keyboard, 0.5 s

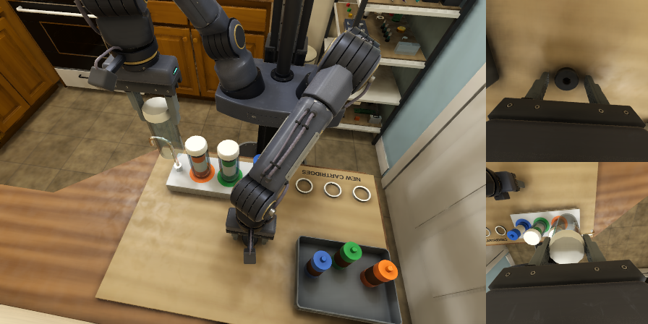R -164 344 361, 0 100 0, -99 0 15, 57. L 24 638 214, 0 100 0, -99 0 16, 64. Base. Camera 660, 1 81 58, 100 -1 0

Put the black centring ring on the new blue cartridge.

R> x10 L> x55
